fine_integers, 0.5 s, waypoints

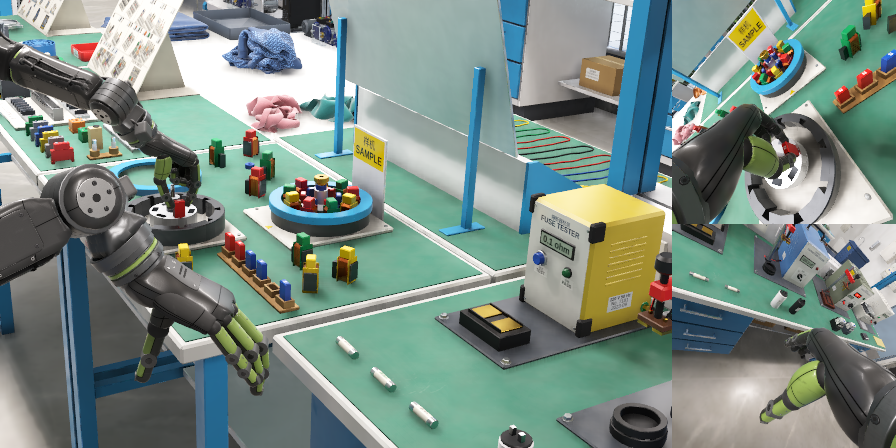R 381 -401 193, 1 0 -100, 99 -16 1, 96, tips 15 -12 123, 21 106 124, 4 106 125, -13 107 122, -28 104 102. L 389 410 72, 1 1 -100, -95 -30 -1, 6, tips 15 -32 124, 15 -63 125, 7 -45 63, -10 -43 55, -22 -42 51. Base. Camera 335 -1310 733, 18 91 -38, 98 -18 3
38059,-40051,19251,23883,20400,122,9600,1496,-1195,12309,2111,10564,12424,395,10617,12530,-1254,10668,12163,-2815,10435,10223,38890,41035,7209,-25193,18546,-25,626,1535,-3244,12394,1532,-6272,12460,689,-4466,6308,-1017,-4343,5546,-2208,-4199,5063,0,0,0

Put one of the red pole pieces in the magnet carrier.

38079,-40058,19242,23895,20409,120,9600,1493,-1193,12310,2112,10562,12425,394,10616,12531,-1256,10666,12164,-2816,10434,10224,38975,40997,5766,-25455,18174,-32,0,1534,-3139,12392,1534,-6160,12457,684,-4417,6374,-1031,-4372,5529,-2169,-4198,5058,0,0,0
